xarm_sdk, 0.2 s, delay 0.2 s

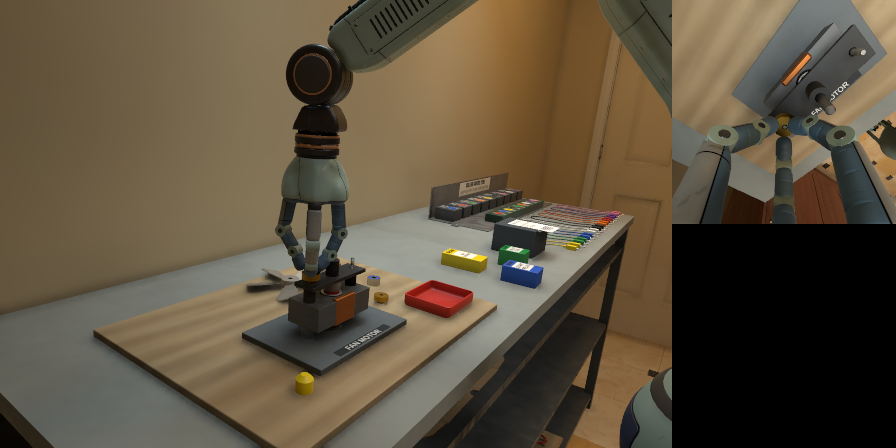R 469 194 136, 0 0 -100, -98 -20 0, 14, tips 0 -15 147, 12 7 146, -14 8 147. Base. Camera 44 697 353, 59 -77 -24, -78 -62 7
arm.set_servo_cartesian([469.0, 193.7, 136.1, 179.8, 0.0, -78.2])
arm.set_gripper_position(82)
arm.move_thumb(0.0, -15.1, 146.9)
arm.move_index(12.0, 6.6, 146.4)
arm.move_middle(-13.6, 7.7, 146.7)
base.move(0.0, 0.0, 0.0)

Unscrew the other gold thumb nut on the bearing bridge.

arm.set_servo_cartesian([470.0, 193.4, 138.3, 180.2, -0.2, -110.1])
arm.set_gripper_position(109)
arm.move_thumb(0.0, -15.0, 146.9)
arm.move_index(17.3, 7.1, 148.1)
arm.move_middle(-13.3, 7.4, 146.5)
